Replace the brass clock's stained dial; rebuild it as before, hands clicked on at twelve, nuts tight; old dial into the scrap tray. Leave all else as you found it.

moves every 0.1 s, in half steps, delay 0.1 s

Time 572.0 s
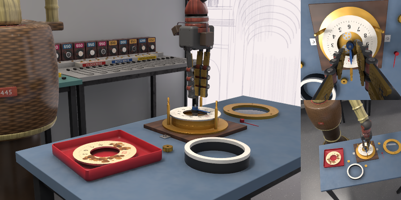C514 R529554508500600500577500564026e460408528

R583472535
R595490537
R595500537
R591502537
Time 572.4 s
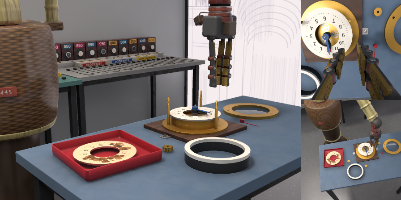C514 R548550515499600500577501564027e465412532

R574526532
R558556528
R536580517
R523584508
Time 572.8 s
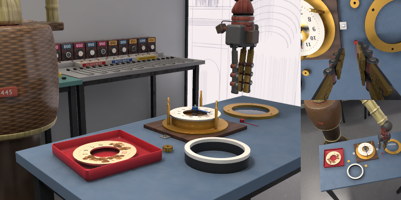C514 R563558521499600500577501564027e475428536

R507570505
R499548503
R496520502
hold
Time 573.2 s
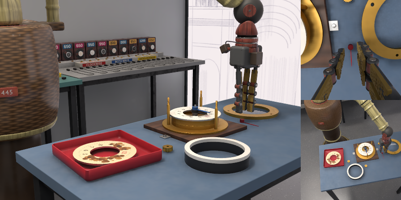C514 R566572522499600500577500564027e479442536

hold
hold
R496498500
hold
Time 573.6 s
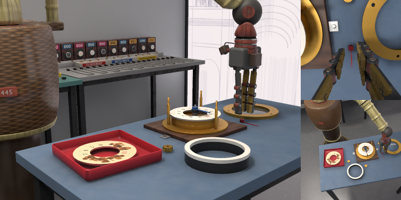C514 R566572522500600500577500564027e479442536

R496502500
R496510502
R496520502
R498524501
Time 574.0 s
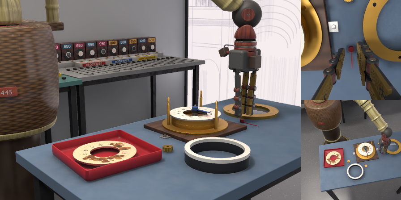C514 R565575522500600500577500564027e479444536

R496522500499500498474
R496516500
R496506502
hold
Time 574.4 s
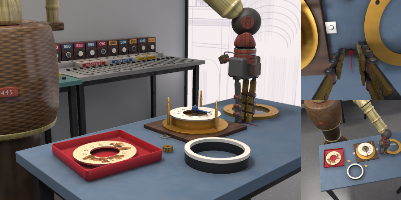C514 R566580522500600500577500564025e480447536

hold
hold
hold
hold
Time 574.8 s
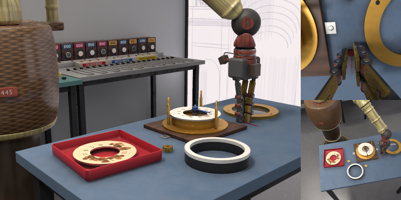C514 R566580522500600500577500564012e480448536

hold
R496484500
R496468500
R496444500
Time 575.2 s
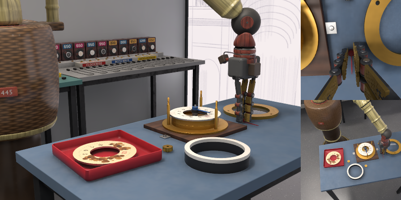C514 R566579522501600500577500564011e480447536

R496424502
R496404500
R490394499501498502500
R469404489
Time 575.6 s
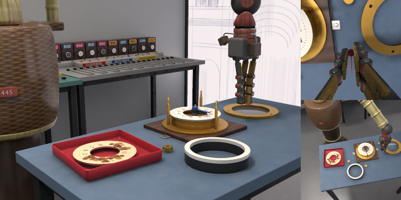C514 R565562522501600500577499564011e477436536

R444424480
R416458471
R403480464
R395496461
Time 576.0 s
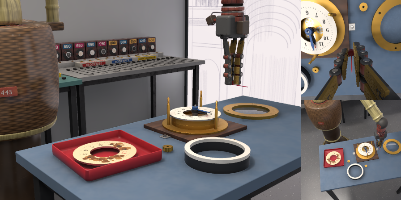C514 R552550517501600500576499565011e469418534

R399500461
R406516465
R419532471
R450544484
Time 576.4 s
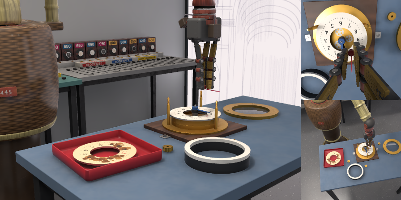C514 R534551510501600500576499565011e460407529

R481544494
R496532500
R498514501
hold
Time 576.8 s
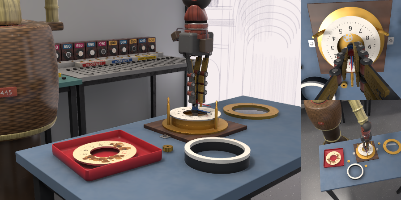C514 R528560508500600500576500565011e461411527

hold
hold
hold
R498500501
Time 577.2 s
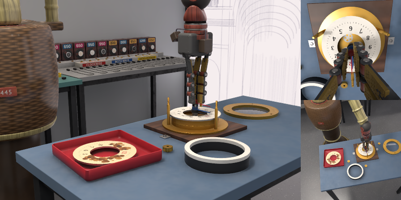C514 R528561508500600500576500565011e461411527

R498502501
R498504501
R498502501
R496502502
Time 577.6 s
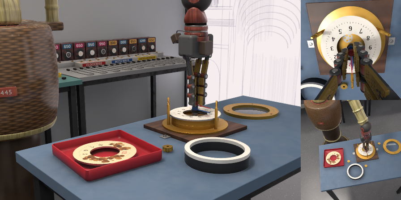C514 R528562508500600500576500565011e461412527

R496500502
hold
hold
R498498501500498500510
R498500501500498500508
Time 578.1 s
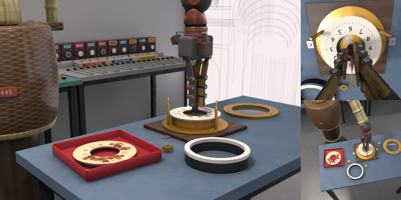C514 R528563508500600500576500565011e462413527

hold
hold
hold
hold
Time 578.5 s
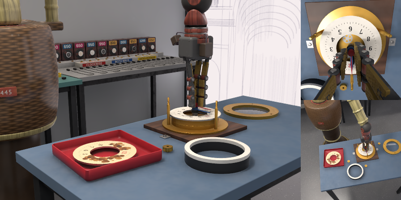C514 R528563508500600500576500565018e462413527

hold
hold
hold
R496486502500500500481
R498478501
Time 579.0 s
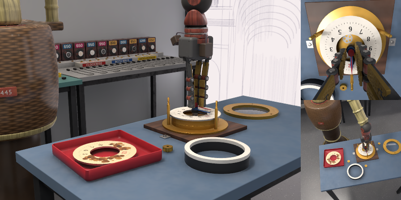C514 R528563508500600500576500565019e462413527

R498480501
hold
hold
R498496501
